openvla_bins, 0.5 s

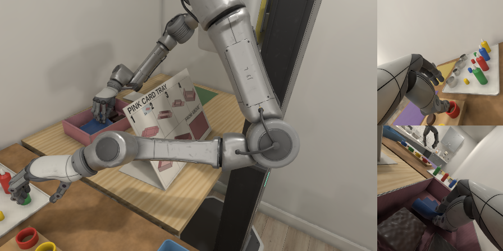R -370 -23 1083, -21 96 20, -33 12 -94, 0, tips 17 40 135, 25 54 135, 7 54 137, -12 52 131. L -351 162 592, -48 77 42, 86 33 38, 44, tips 14 -20 134, 25 -81 135, 7 -81 135, -11 -82 131. Base. Camera 630, 7 -84 -54

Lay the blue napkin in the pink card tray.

128 128 128 128 128 128 33 126 111 133 130 143 130 129 140 130 128 137 128 128 128 128 128 128 128 110 128 128 128 128 128 128 128 128 128 128 128 128 128 128 128
